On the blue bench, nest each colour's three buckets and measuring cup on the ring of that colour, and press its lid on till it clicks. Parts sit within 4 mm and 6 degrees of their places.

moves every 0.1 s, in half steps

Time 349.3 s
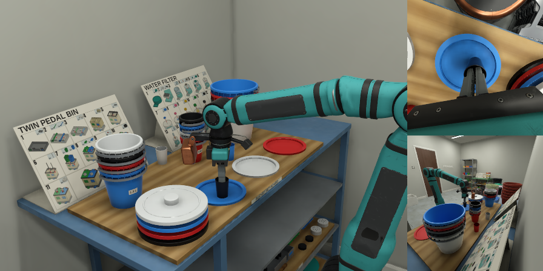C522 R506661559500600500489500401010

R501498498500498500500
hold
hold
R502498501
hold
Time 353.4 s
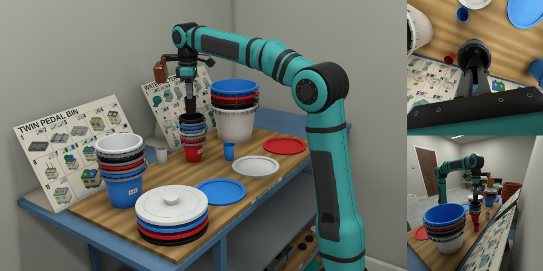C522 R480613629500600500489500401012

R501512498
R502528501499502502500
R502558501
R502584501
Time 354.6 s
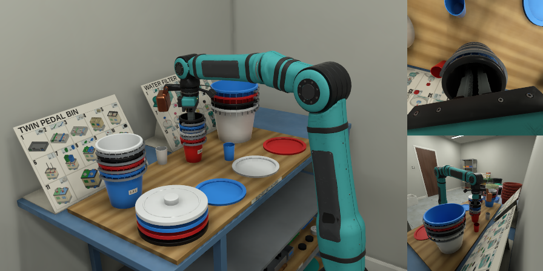C522 R480641629499600499489499401012

hold
R502500499500500500495
hold
hold
R501496498502500501504
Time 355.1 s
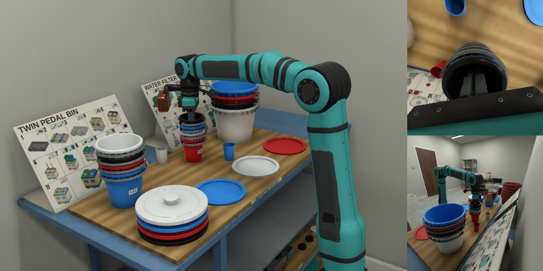C522 R480641629499600499489499401004

hold
hold
hold
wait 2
R501484498
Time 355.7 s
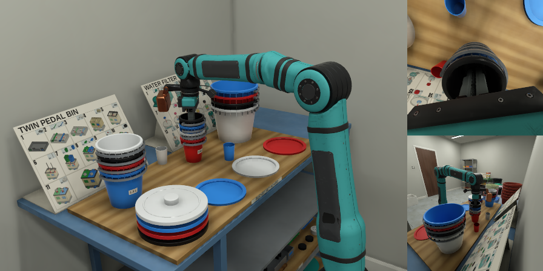C522 R480641629499600500489500401006

R501466498
R501434498
R502410499
R513402506
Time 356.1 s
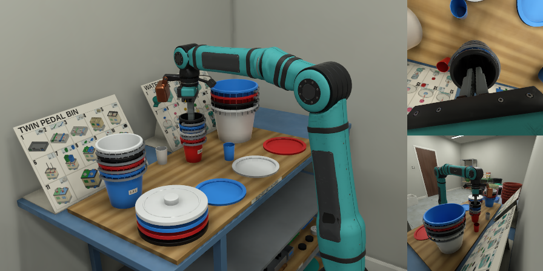C522 R480629629499600500489500401006

R528408518502498499500
R558420539504498499500
R584428558507496498524
R605440572509496498500
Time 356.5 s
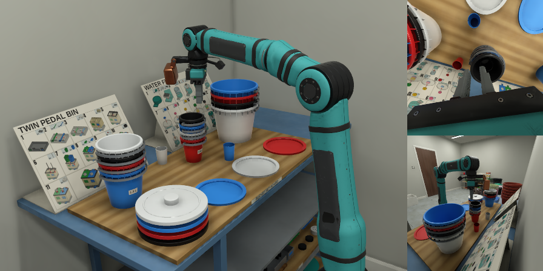C522 R491615637499600503490503401029

R613450579511496497500
R617460582511496497500
R615464581511496497500
R603472572509496498500
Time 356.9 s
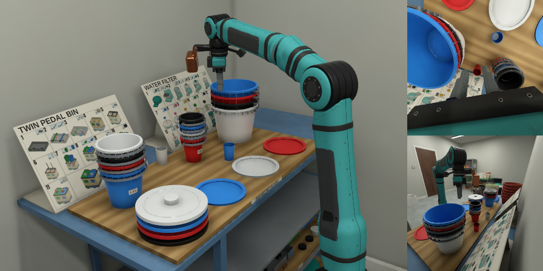C522 R511608652500600509493509401030

R585478559507498498500
R562490540
R539498523
R520500512
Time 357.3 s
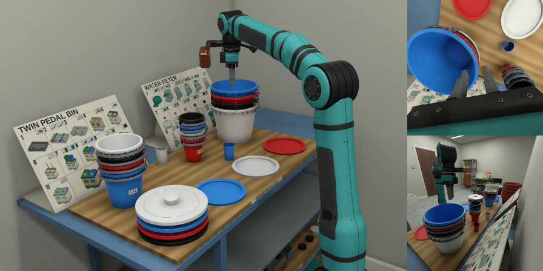C522 R521607659501599511494511401030

hold
R502498499
hold
hold
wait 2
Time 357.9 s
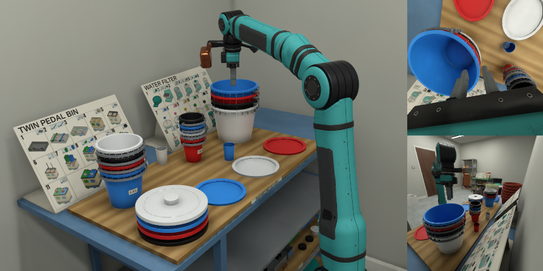C522 R521607660501599511494511401030

R501514498502500501500
R502530499502502501500
R503550497
R503558497
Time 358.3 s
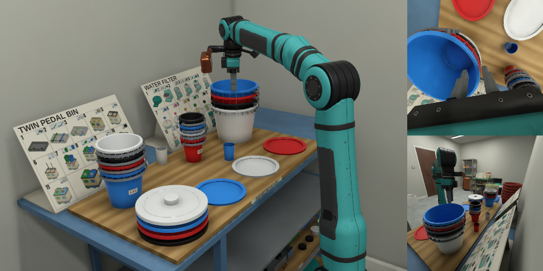C522 R522613660501599512493512401030

R501552496
R501536496
hold
R499504496500500500478
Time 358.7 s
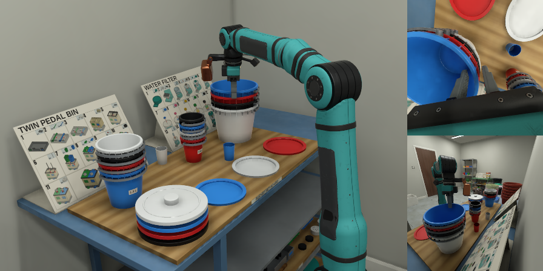C522 R522620660501599512493512401030

R499498498500498500500
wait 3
R501498498500498500497
hold
hold
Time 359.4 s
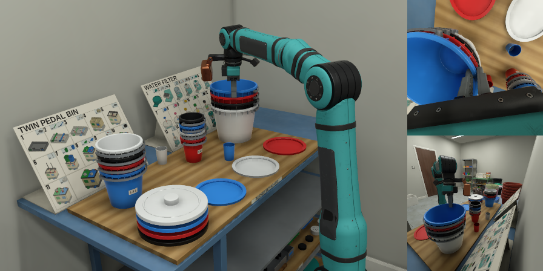C522 R522620660501599512494512401010

hold
R499482496
R499460496
R501422496
R501390496
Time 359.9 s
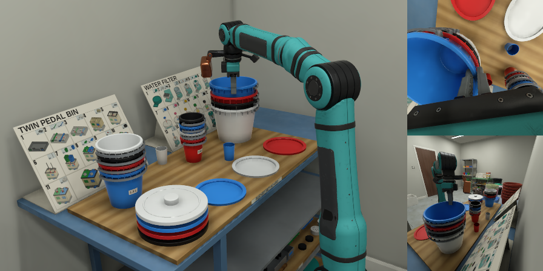C522 R522614660501599511494511401010

R499364498502502501500
R495358495502506501500
R488374482502512501500
R481398464500516500500
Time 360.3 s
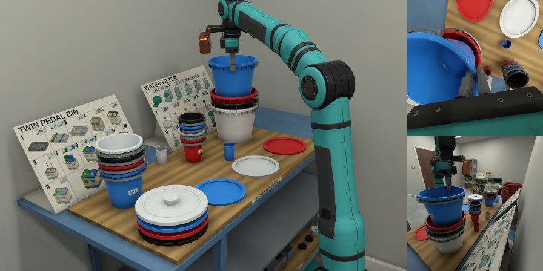C522 R521591659501599512491512401010

R468426429500526500500
R455450399500536500500
R444476373502544501500
R438494363502548499500
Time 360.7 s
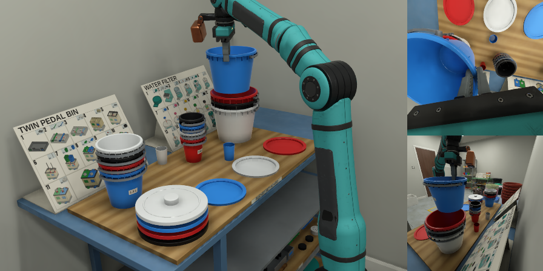C522 R514581644503599511471511405010

R436512362502550501500
R437520367500552500500
R440528370500552500500
R441532374500552500500
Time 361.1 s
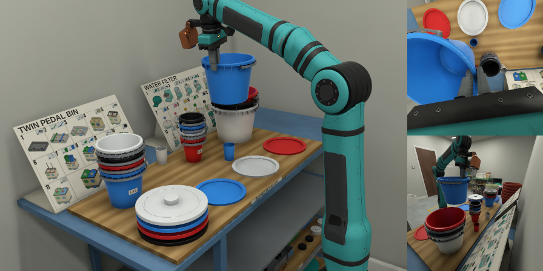C522 R503584620507599510443512419010

R443538376500552500500
R446540379500552500500
R449546384500552500500
R452550387500552500500
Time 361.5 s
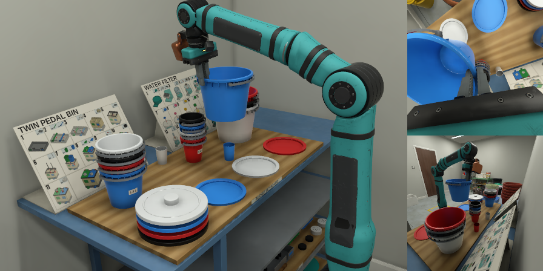C522 R493592599511599507420513442010

R457556393500552500500
R460562396500552500500
R463570401499552502500
R467580408500552500500
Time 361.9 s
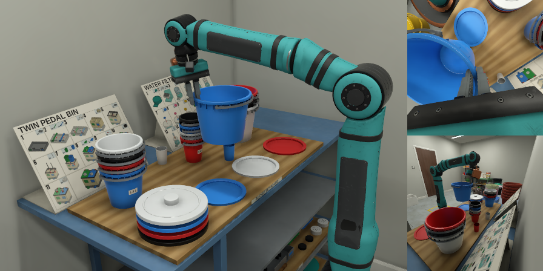C522 R486603580512599504405513470010

R473592418500548500500
R478602428500542500500
R486604446500530500500
R492596462500520500500
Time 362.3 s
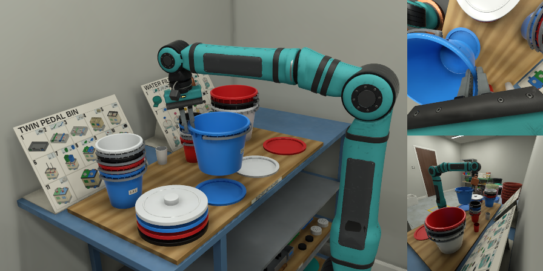C522 R482621567513599501401513497010

R497572481
R500548492500506500500
R503524497
R502508499
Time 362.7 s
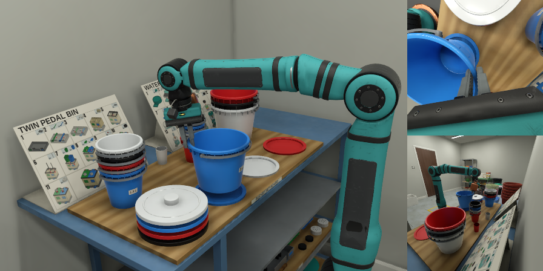C522 R481631564513599500401513502010

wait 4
R502498501
hold
hold
R502508499
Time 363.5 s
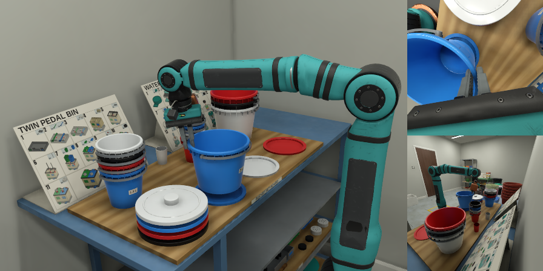C522 R481632565513599500401513502010

R501520496498500499500
R501530496
R501534496
R502528499
